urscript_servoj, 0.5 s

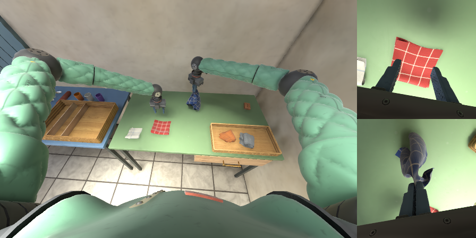R joints 78 31 -91 83 80 -81 102, 887 -122 1065, 0 0 -100, -76 -65 0, 2. L joints 90 33 -124 95 86 -56 61, 769 152 944, 0 0 -100, -5 -100 0, 55. Torso joints 915. Base. Head 0 52. Camera 144 0 1666, 61 0 -80, 0 -100 0
servoj([1.3647, 0.5432, -1.5963, 1.4425, 1.4006, -1.4091, 1.7736]) # right
rq_move(250) # right
servoj([1.5644, 0.5678, -2.1605, 1.6644, 1.4930, -0.9784, 1.0703]) # left
rq_move(128) # left
set_torso([0.915])
set_base([0.000, 0.000, 0.0000])
set_head([0.0008, 0.9085])

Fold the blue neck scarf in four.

servoj([1.3327, 0.5788, -1.6351, 1.5365, 1.3665, -1.3674, 1.7726]) # right
rq_move(255) # right
set_base([0.000, 0.000, 0.0004])
set_head([0.0029, 0.9083])
